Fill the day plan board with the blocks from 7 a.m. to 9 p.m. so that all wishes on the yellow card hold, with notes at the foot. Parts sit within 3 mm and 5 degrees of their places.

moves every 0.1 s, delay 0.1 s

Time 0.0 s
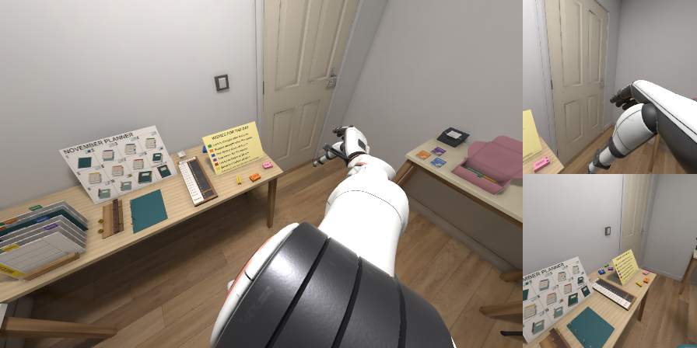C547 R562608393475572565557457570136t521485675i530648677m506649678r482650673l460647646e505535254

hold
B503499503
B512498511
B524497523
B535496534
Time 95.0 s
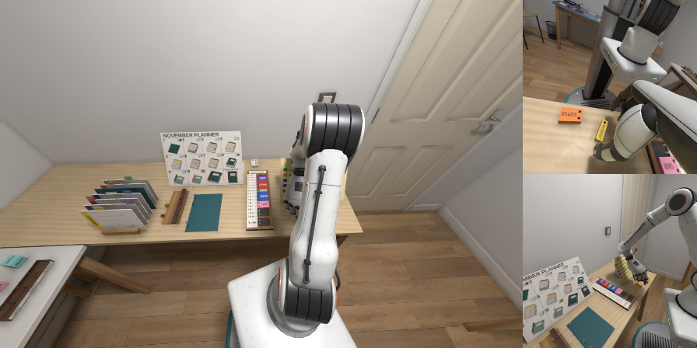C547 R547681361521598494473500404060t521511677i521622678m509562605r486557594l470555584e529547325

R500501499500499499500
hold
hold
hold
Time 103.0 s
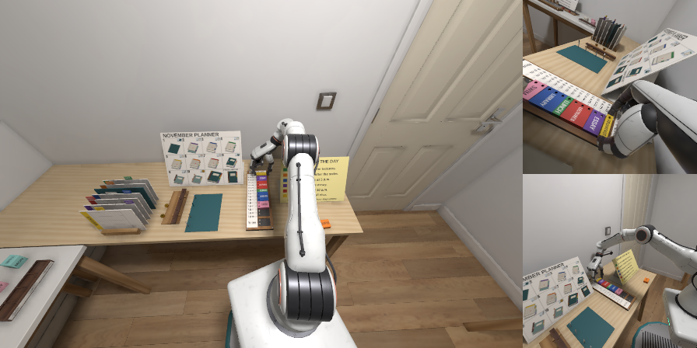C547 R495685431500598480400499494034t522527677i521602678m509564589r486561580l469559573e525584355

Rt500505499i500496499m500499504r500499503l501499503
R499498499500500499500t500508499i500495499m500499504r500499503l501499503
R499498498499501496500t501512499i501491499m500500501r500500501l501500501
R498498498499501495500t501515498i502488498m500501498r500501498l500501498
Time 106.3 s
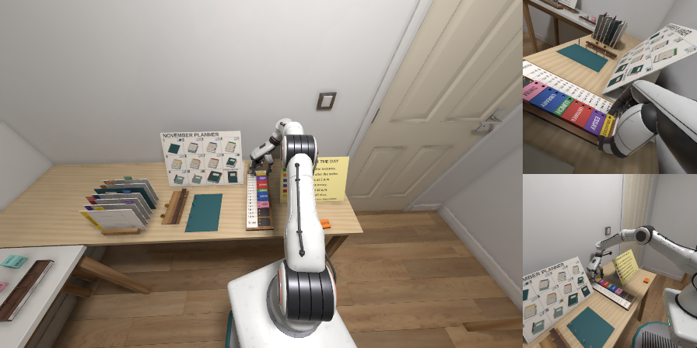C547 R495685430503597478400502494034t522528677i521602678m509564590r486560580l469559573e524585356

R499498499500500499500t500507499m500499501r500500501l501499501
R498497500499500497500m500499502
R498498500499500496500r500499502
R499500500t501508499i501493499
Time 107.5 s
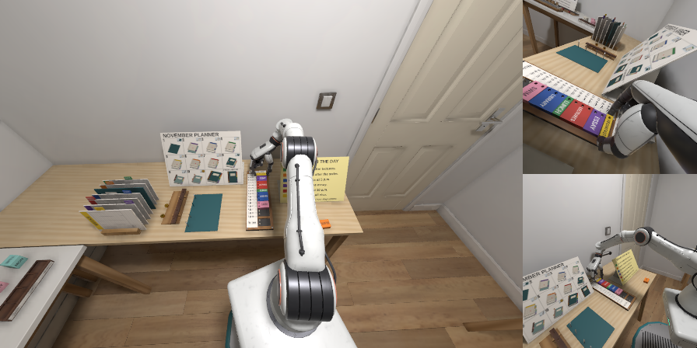C547 R495686431502597477400501494034t522527677i521602678m509563590r486561581l469559573e524587357

Rl501499501
R500500499
R500499499t501509499i501493499
R500498499t501510499m500501499r500500499l500501499
R500497499
Rr500501498
hold
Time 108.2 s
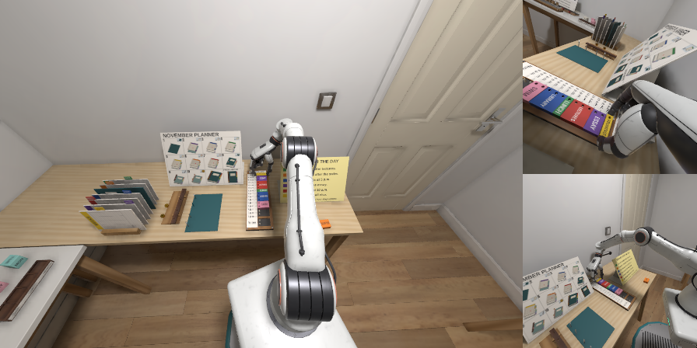C547 R495685431502597477400501494034t522527677i521602678m509564590r485560580l468559573e524586356

Rt500508499
Ri500494499
Rt500507499m500499501r500500501l501499501
R499498499500500499500r500499501
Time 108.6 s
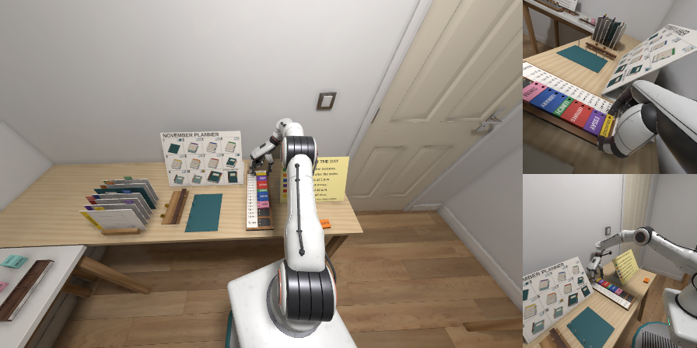C547 R495685431502597477400501494034t522527677i521602678m509564590r485561580l468559573e524586356

R498498499499500496500m500499502r500499501
R497499499499500495500r500499501l501500501
R498501499
R499501499500500500500
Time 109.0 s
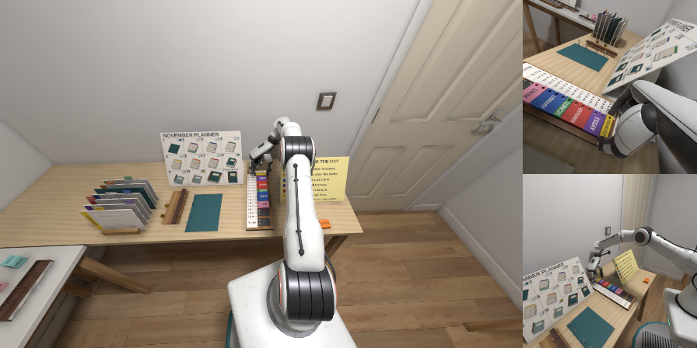C547 R495685431507597475400506494034t522527677i521602678m509563592r486560582l469559574e523586357

R500501499500500502500
R501502499500500503500t500509499r500501499
R501502499500500504500i501494499m500501499
R501502499l500500499
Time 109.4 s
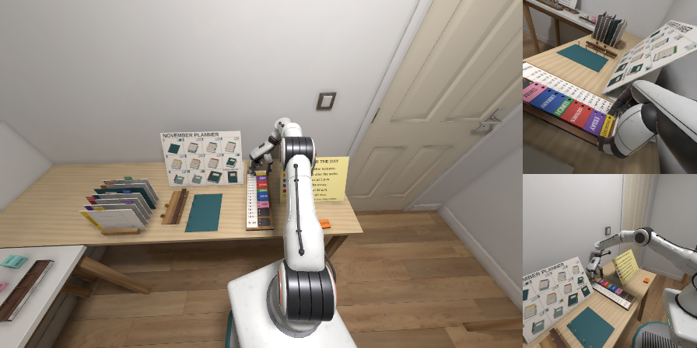C547 R495686431503597475400502494034t522526677i521601678m509563592r486561581l469559574e524588357

R500501499500501502500m500501498r500500499
Rt501510498
R500501499500500500500i501493499r500501498l501501499
Rt501511499m500500499
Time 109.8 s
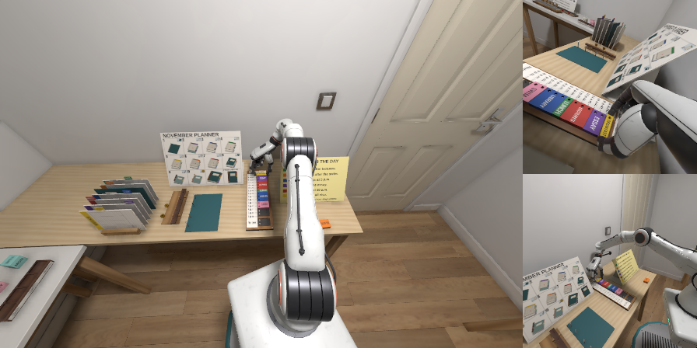C547 R495686431502597475400501494035t522527676i521601678m509564590r486561580l469559573e524588357

Rt500514498i501491498
R500500498t500516498i501489498
R499499498t500514498
R499498498
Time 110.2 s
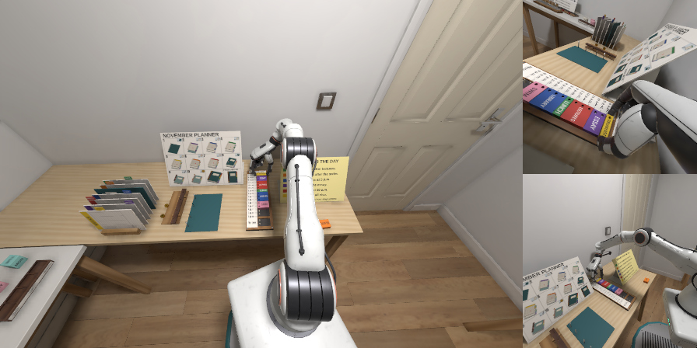C547 R495686431502597475400501494034t521527677i521601678m509564589r486561579l469560572e524588357

R499497499t501513498i501490498
Ri501490499
Rt501512499i501491499
R499498499
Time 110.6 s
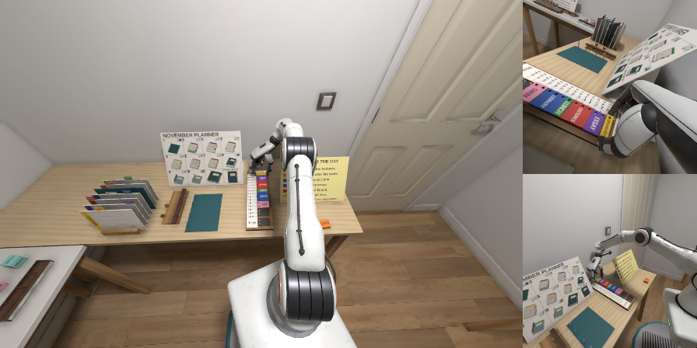C547 R495685431502597475400501494034t521527677i521601678m509564589r486561579l469560572e524587357

Rt501510499i501492499
Rt501508499i501495499
R500496499t501506499i501497499m500499502r499499502l501499502
R500491499t500505499m500499505r500498504l501498503
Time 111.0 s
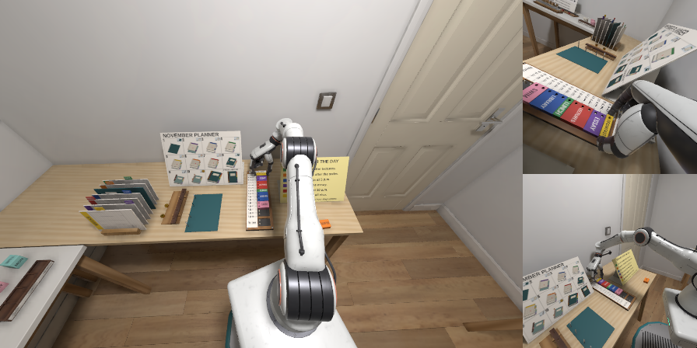C547 R495685431502597475400501494035t522527677i521602678m509564589r486561580l469559573e524587357

R499486499i500498500m500499506r500498505l501498505
R499483499t500508499i500494500m500499505r500499504
R500486499t500511498i501489498m500500501r500500501l500500501
Rt501513498i502487498m500500497r500501497l500501498
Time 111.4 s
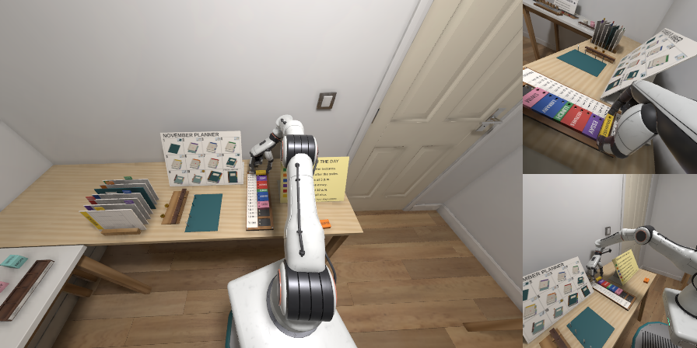C547 R495679431502597476400501494033t522528676i521603678m509562596r486559585l469557577e524584356

Rt501510499i502490498m500500496l500501497
Rt500508499i501492499m500500496r500501496l500501497
Rm500501497
R501494498501499500500t500507499i500493499
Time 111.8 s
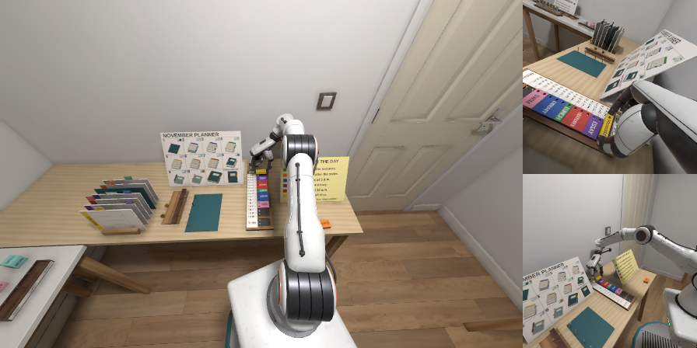C547 R495679431502597475400501494033t521528677i521603678m509563591r486560581l469559573e524584356

R503486496502497499500t501506499i501494499m500501500r499500500l501500500
R503481492504491498500m500500502r499500501l501500501
R502483485506482497500t501505499i501495499m500499503r500500502l501499502
R498487478507475495500t500507499i500494499m500499503
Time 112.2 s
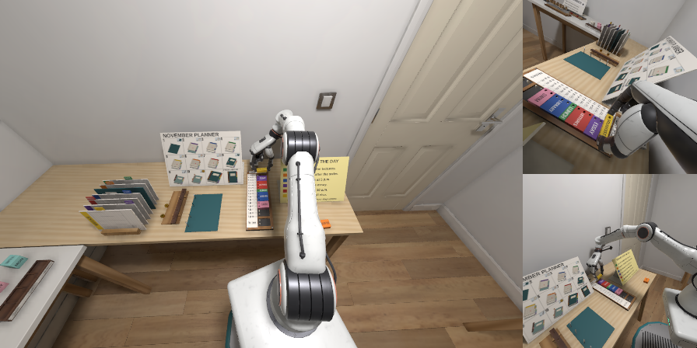C547 R496673428507598482402504480034t522528676i522603678m509563592r486560582l469558574e523578352

R492490473507470495500t500509499i500491499m500500501l501500500
R487492469505467495500t501512498i501489498m500501498r500500498
R484495468502467496500m500501497r499501498l500501498
R481497467500466496500t501510499i502490498r499501497
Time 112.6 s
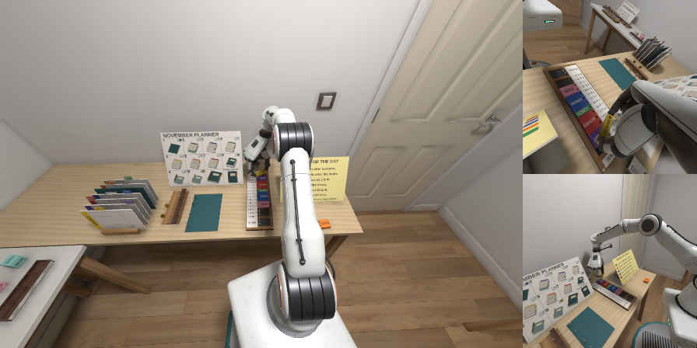C547 R492670416519598498422513439033t522528676i521602678m509564591r486560581l469559574e514568346

R478499466499466497500t500509499i501491499m500500498
R477501466498466497500
R476502467497466498500l500500499
R474504469496467498500t500508499i501492499
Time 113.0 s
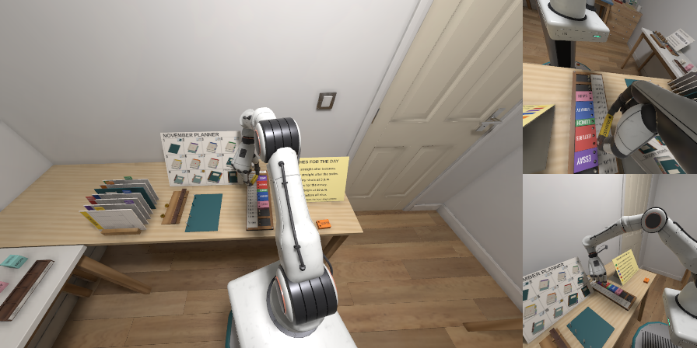C547 R483670403521597508463515408034t522528676i521603678m509564589r485561580l469559573e503563340

R473506470495468498500t501506499i501493499m500500501l501500500
R472508471495468498500t500505500i500495499m500500502r500499502l502500502
R472511472494468497500t500504500i500496499m500499504r500499504l502499503
R474515476494471497500m500499505r500498505l501498504
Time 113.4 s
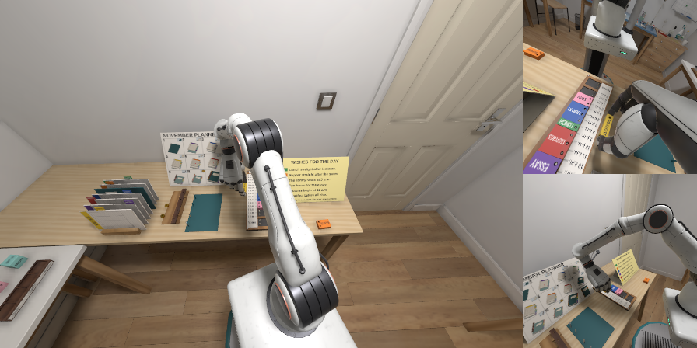C547 R470674391520597512512509401034t522527677i521603678m509563591r485560582l469559574e491562335

R478518482493476498500t500504499m500499505r500499504l501499504
R484520487494483498500t500505499i501495499
R491520493496491498500t500507499i501494499m500500501l501500500
R496515496t500510499i501491499m500500498r500501498l500501498
